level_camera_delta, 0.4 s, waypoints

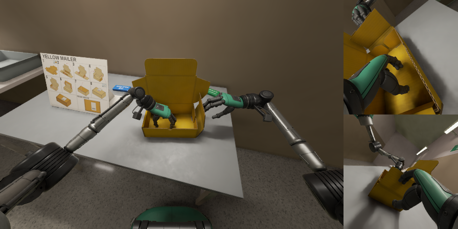R 178 380 369, -69 72 2, -72 -69 1, 59, tips 15 10 124, 24 84 125, 6 84 125, -10 40 66, -22 39 60. L -40 474 370, 0 100 1, -100 0 0, 59, tips 15 -9 125, 24 -83 126, 6 -84 125, -9 -40 67, -21 -39 59. Base. Head 0 38. Camera 1271, 0 73 69, 100 0 0

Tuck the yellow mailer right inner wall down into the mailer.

R483499502501500505501t500500500i500500500m500500500r500500501l500500500 L499512499499500502505t500500499i500493499m500498501r500500500l500500500
